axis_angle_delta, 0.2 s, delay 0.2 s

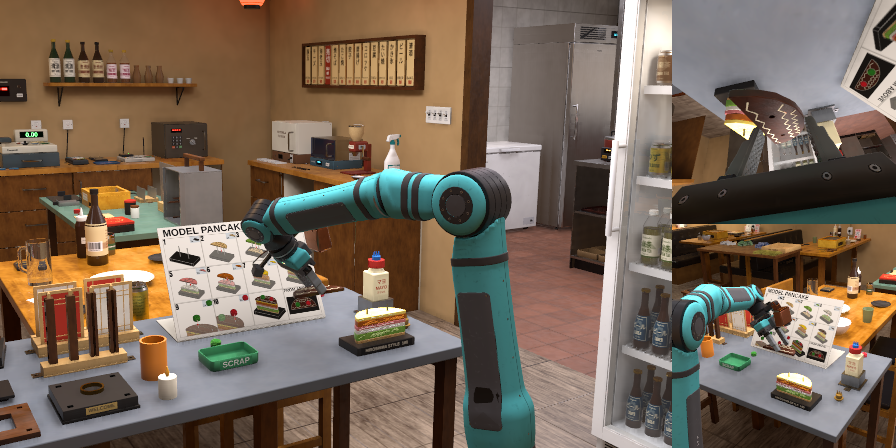R 647 133 148, 7 -62 -78, 99 11 0, 55. Base. Camera -963 861 645, 88 -43 -19, -44 -90 1

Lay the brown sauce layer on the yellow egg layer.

position: -7.3 -10.1 0.6; rotation: -0.19 -0.02 -0.98 1.0; gripper: 4.5
